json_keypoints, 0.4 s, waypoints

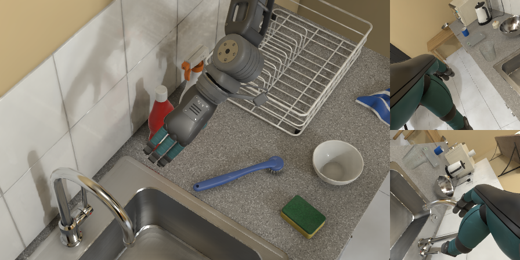R 620 -457 382, 17 -38 -91, 99 8 15, 62, tips 15 8 125, 21 85 125, 4 86 125, -12 86 122. L 636 -6 539, 0 0 -100, -100 0 0, 96, tips 15 12 123, 21 -106 124, 4 -106 125, -13 -107 122. Camera 1164 -63 1368, -50 -31 -81, -57 82 4
{"right": {"points": [599.9, -412.1, 491.1, 579.8, -460.6, 375.7, 660.5, -454.3, 388.0], "thumb": [15.0, 8.5, 124.8], "index": [21.0, 85.3, 125.4], "middle": [4.0, 85.5, 125.2], "ring": [-12.4, 86.1, 121.7]}, "left": {"points": [636.5, -6.6, 658.7, 578.4, -6.4, 538.7, 694.4, -6.4, 538.6], "thumb": [15.0, 12.0, 123.1], "index": [21.1, -105.6, 124.2], "middle": [4.0, -106.2, 125.3], "ring": [-12.6, -106.9, 121.5]}}

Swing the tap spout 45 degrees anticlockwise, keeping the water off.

{"right": {"points": [711.8, -406.2, 466.2, 703.4, -475.3, 360.2, 782.8, -463.3, 377.9], "thumb": [15.1, 8.1, 124.8], "index": [21.0, 84.9, 125.6], "middle": [4.0, 85.3, 125.2], "ring": [-12.5, 85.9, 121.7]}, "left": {"points": [636.4, -6.3, 658.7, 578.3, -6.3, 538.7, 694.3, -6.3, 538.6]}}
